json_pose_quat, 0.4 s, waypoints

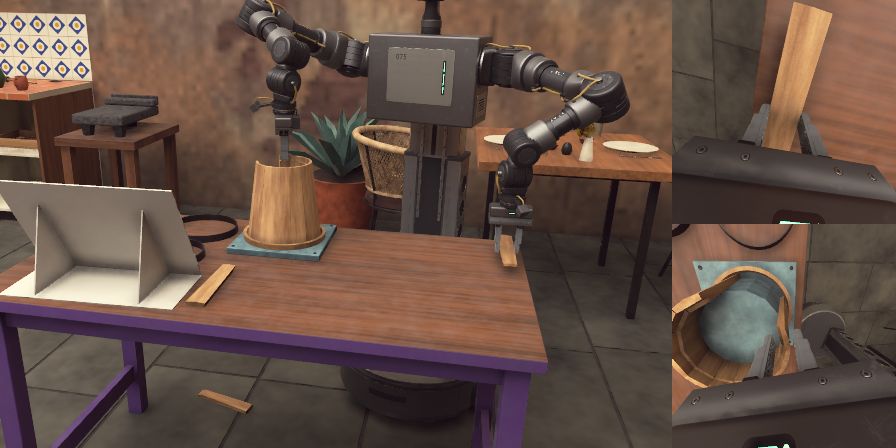R 500 -269 984, -11 -5 -99, -87 -47 12, 26. L 391 364 774, 0 1 -100, 28 -96 0, 39. Base. Camera 2023 632 1380, -85 -41 -33, -44 90 2
{"right": {"position": [0.500, -0.269, 0.984], "rotation": [0.049, 0.857, -0.512, -0.032], "gripper": 0.026}, "left": {"position": [0.391, 0.364, 0.774], "rotation": [0.003, -0.990, -0.141, -0.002], "gripper": 0.039}, "base": [0.000, 0.000, 0.000]}

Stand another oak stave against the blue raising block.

{"right": {"position": [0.510, -0.221, 1.061], "rotation": [0.034, 0.799, -0.595, -0.081]}, "left": {"position": [0.411, 0.313, 0.836], "rotation": [-0.058, -0.997, -0.025, -0.050], "gripper": 0.000}, "base": [0.000, 0.000, -0.001]}
